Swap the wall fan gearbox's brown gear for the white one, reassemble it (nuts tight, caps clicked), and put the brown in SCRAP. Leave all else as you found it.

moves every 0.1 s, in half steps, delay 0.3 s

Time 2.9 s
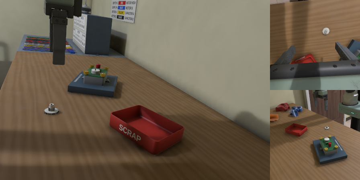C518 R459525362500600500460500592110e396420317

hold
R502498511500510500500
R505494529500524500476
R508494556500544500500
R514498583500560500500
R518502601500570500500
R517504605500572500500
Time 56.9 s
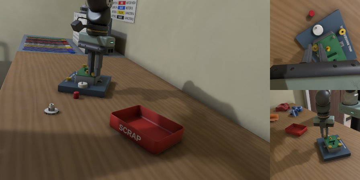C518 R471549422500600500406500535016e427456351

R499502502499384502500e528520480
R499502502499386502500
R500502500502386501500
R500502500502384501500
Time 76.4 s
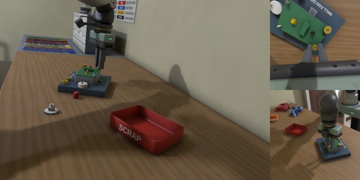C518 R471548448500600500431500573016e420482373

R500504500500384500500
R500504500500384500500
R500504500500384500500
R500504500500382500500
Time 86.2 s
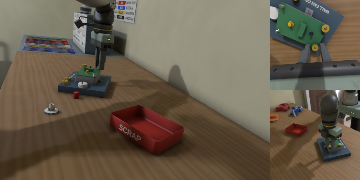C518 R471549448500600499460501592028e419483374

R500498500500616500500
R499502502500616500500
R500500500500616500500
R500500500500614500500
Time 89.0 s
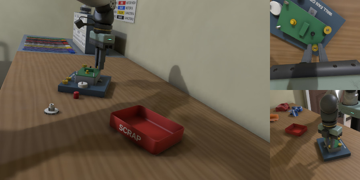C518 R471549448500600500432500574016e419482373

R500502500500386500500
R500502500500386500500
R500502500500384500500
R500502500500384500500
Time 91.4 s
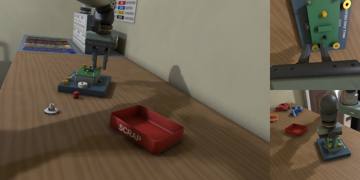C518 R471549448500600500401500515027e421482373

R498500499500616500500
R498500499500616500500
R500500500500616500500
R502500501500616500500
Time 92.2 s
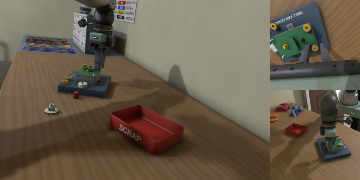C518 R471549448500600499537500593027e418483375

R500500500501616498500
R500500500501598498500
R500500500500550500500
hold
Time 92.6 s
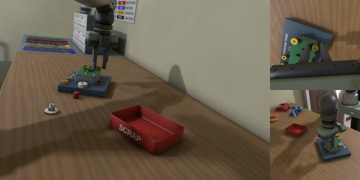C518 R471549447500600499596500529027e417483376

R502500501500502500500
hold
hold
R500500500500498500473
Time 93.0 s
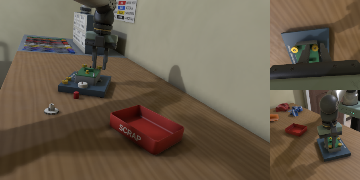C518 R471549448500600500600500496027e416483376

hold
hold
hold
R500500500500482500500
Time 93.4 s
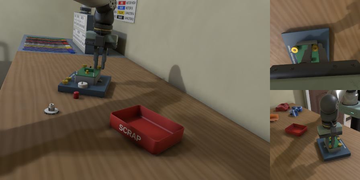C518 R471549448500600500600500496016e416483376

R500500500500436500500
R500500500500398500500
R500500500500386500500
R500500500500384500500
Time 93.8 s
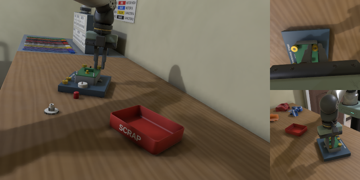C518 R471549448500600500600500509016e416483376

R500500500500384500500
R500500500500386500500
R500500500500386500500
R500500500499384502500
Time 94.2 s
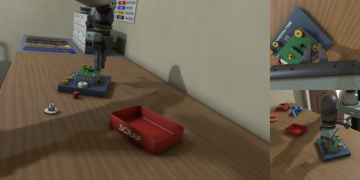C518 R471549448500600500557500582016e417483375

R500500500499384502500
R500500500500384500500
R500502500500384500500
R500502500500384500500
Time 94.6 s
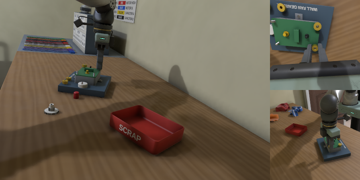C518 R471549448500600500471500596016e419482374

R500502500500384500500
R500502500500384500500
R500502500500386500500
R500502500500386500500
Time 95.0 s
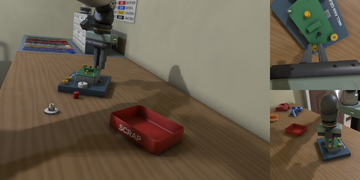C518 R471549448500600500407500537016e420482373

R500502500500384500500
R500502500500384500500
R500502500500384500500
R500502500500384500500
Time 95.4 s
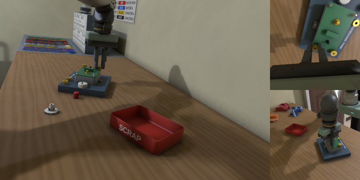C518 R471549448500600500413500451016e422482372

R500502500500384500500
R500500500500404500500
R500496500500450500500
R500492500500486500500
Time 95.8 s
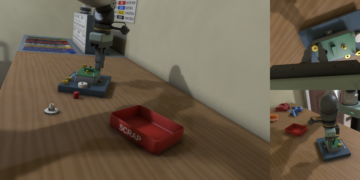C518 R471549448500600500485500401016e423482371

hold
hold
hold
R500488500500536500500
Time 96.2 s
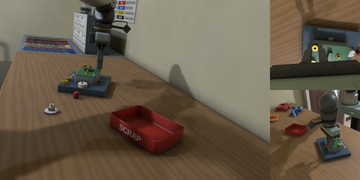C518 R471548447500600500518500402016e424483370

R499478502500576500500
R495480502500596500500
R489488502500608500500
R479490505500614500500
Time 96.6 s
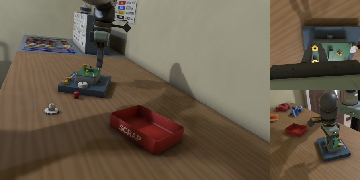C518 R471546448500600500498500400016e424482370

R470492509499614502500
R466494512500614500500
R467496510498616499500
R465498509499616502500
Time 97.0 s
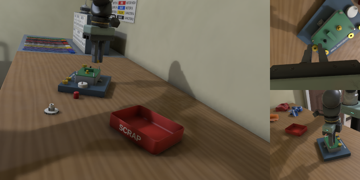C518 R467543449500600500424500434016e421478371

R467500510500614500500
R467500510500614500500
R467504510500614500500
R468506508500616500500
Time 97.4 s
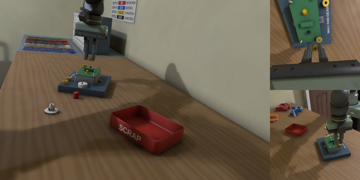C518 R460543451500600500402500518016e415474373

R467506510500614500500
R476508509500602500500
R485516506500584500500
R493530502500548500500
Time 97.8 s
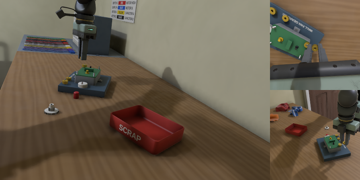C518 R453543453500600500443500582016e409470375

R498542499
R501548498500502500500
R500546500
R499532502
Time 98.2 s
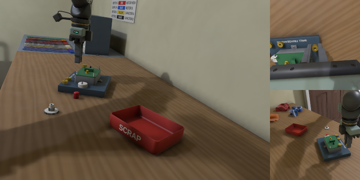C518 R449547454500600500500500600016e405470377

R500516500
R500504500
hold
hold
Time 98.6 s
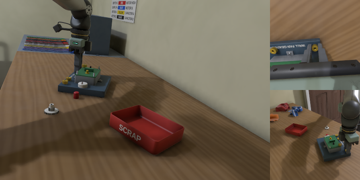C518 R449557454500600500501500600016e406474379

R500502500500500500511
hold
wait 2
R500494500
R500482500
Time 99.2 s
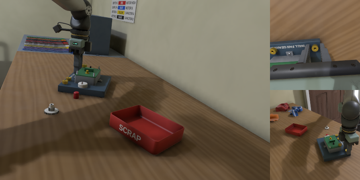C518 R449557454500600500501500600027e406474379

R500460500
R500434500
R503438497500524500500
R506468494500566500500
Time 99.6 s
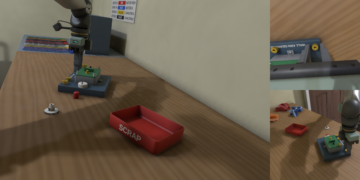C518 R449556454500600500501500600027e406473379

R511492491500596500500
R518496485500608500500
R524496481500612500500
R526498479500616500500
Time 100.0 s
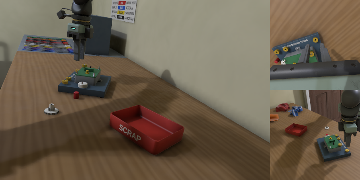C518 R450544453500600500525500597027e404469377

R520502484500612500500
R515504488500606500500
R506504494500578500500
R503502497500536500500
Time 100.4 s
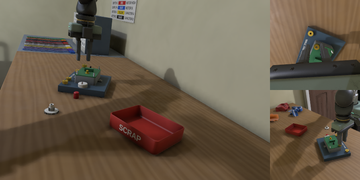C518 R456544449500600500594500534027e403468377

hold
hold
hold
R500512500
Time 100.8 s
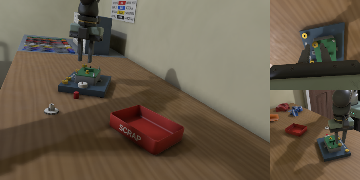C518 R457544448500600500599500488027e402468378

R500524500
R499524502
R499514502501498498473
R500506500
R500500500500500500500
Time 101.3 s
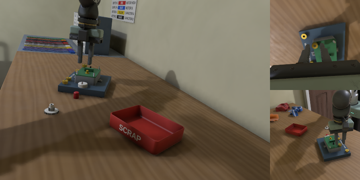C518 R457547448500600500599500488027e403469378

hold
R500500500500492500500
R500500500500450500500
R500500500500408500500
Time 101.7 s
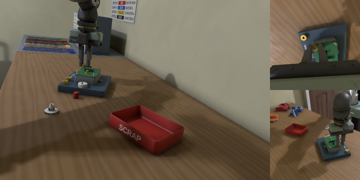C518 R457549448500600500599500489016e402470379

R500500500500388500500
R502500501500384500500
R502500501500386500500
R502500501500386500500
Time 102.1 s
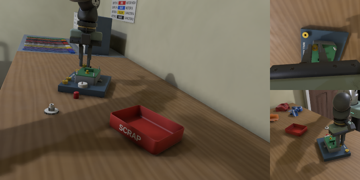C518 R457549448500600500599500516016e404469378

R502500501500384500500
R502500501500384500500
R502500501500384500500
R502500501500384500500
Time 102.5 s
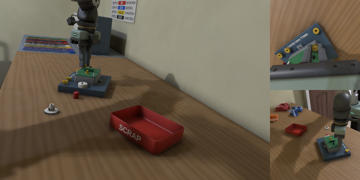C518 R457549448500600500540500592016e407468375

R502500501500386500500
R502502501500386500500
R502502501500384500500
R502502501500384500500
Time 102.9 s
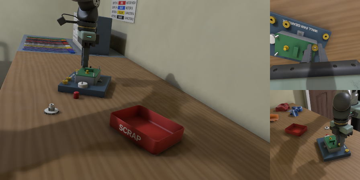C518 R457549448500600500453500588016e411468373

R502502501500384500500
R502502501500384500500
R502502501500386500500
R502502501500384500500
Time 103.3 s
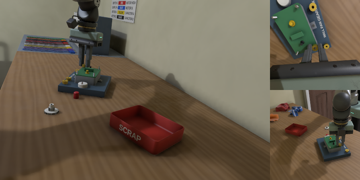C518 R457549448500600500402500519016e415468370

R502502501500384500500
R500502500500384500500
R500502500500384500500
R500502500500386500500
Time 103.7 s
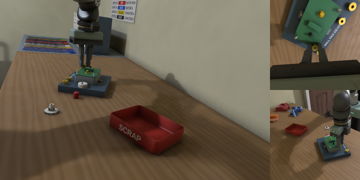C518 R457549448500600500424500435016e419470368

R500502500500386500500
R500502500500392500500
R500502500500434500500
R500502500500478500500
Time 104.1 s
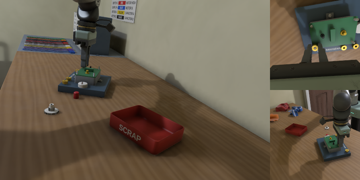C518 R457549448500600500504500400016e422471366

hold
hold
R500502500499502502511
hold
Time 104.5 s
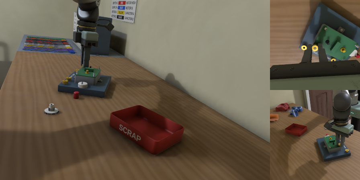C518 R457549448500600500553500415016e424472365

R500502500500500500500
hold
R500498500500508500500
R500500500500550500500
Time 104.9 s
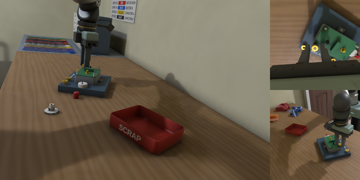C518 R457549448500600500553500415027e424473366

R500500500500592500500
R500500500500608500500
R500500500500612500500
R500500500500614500500
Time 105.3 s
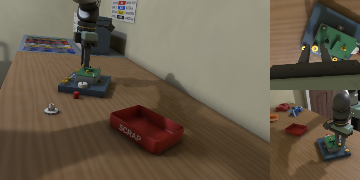C518 R457549448500600500538500408027e424472366

R500500500500612500500
R499500502500612500500
R500500500500612500500
R500500500500612500500
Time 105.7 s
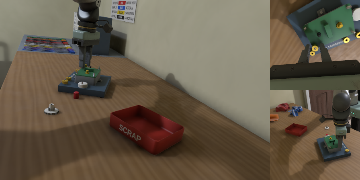C518 R457549448500600500455500411027e420470368

R500500500498612499500
R500500500498612499500
R500500500500612500500
R500500500502612501500
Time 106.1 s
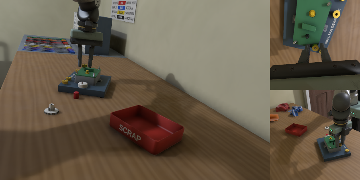C518 R457549448500600500403500477027e417469369

R500500500500614500500
R500500500500612500500
R500500500500612500500
R501500498500612500500
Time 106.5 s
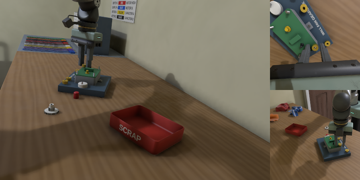C518 R457549448500600500420500560027e413468372

R498500499500612500500
R500500500500612500500
R500500500500612500500
R500500500500612500500
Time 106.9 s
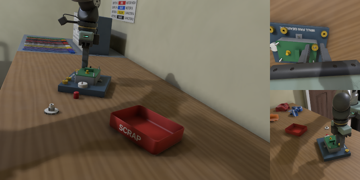C518 R457549448500600500495500600027e409468374

R500500500500612500500
R500500500500612500500
R499500502500606500500
R500500500500564500500
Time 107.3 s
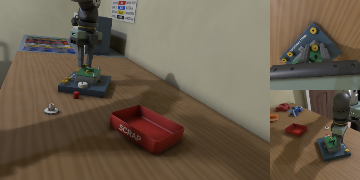C518 R457549448500600500573500568027e406469376

R500500500500520500500
hold
hold
R500500500500500500473
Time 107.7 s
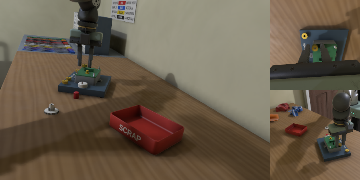C518 R457549448500600500600500504027e403470378

hold
hold
hold
R500500500500492500500
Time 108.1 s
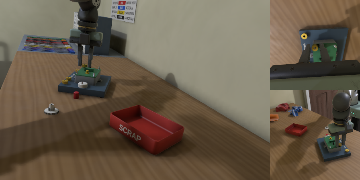C518 R457549448500600500600500502017e403470378

R500500500500450500500
R500500500500406500500
R502500501500388500500
R502500501500384500500
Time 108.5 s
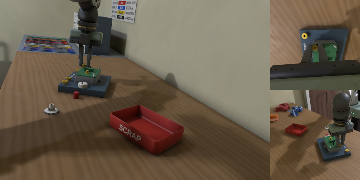C518 R457549448500600500599500511017e403470378

R502500501500384500500
R502500501500384500500
R502502501500386500500
R502502501500386500500
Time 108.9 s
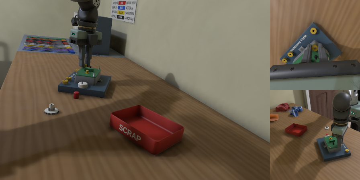C518 R457549448500600500557500582017e406469376

R502502501500384500500
R502502501500384500500
R502502501499384502500
R502502501499386502500
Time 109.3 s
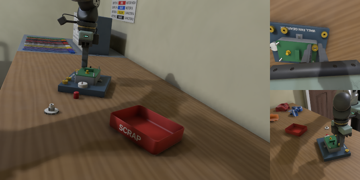C518 R457549448500600500471500596017e410468374

R502502501500386500500
R502502501502384501500
R502502501502384501500
R502502501500384500500
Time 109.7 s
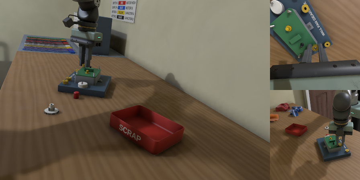C518 R457549448500600499407500538017e414469372

R502502501500384500500
R502502501500386500500
R500502500500386500500
R500502500500384500500
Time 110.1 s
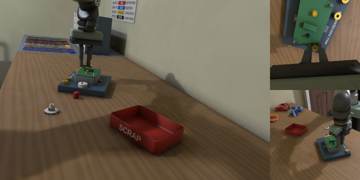C518 R457549448500600500408500461017e418469369

R500502500500384500500
R500502500500392500511
R500502500500434500500
R500502500500478500500
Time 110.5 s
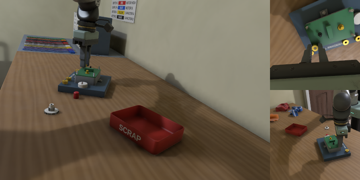C518 R457549448500600500484500401017e421470367

hold
R500500500500508500500
R500500500500550500500
R499500502500594500500
